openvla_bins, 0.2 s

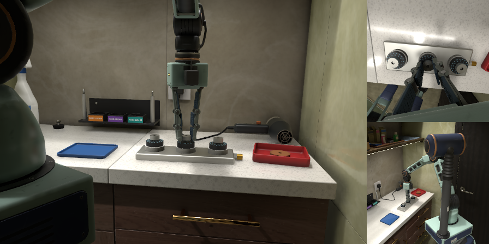R 7 27 799, -1 98 18, 97 -3 25, 25. Base. Camera 1107, 2 -98 -19

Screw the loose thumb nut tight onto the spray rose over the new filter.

128 128 128 127 211 144 37 128 128 128
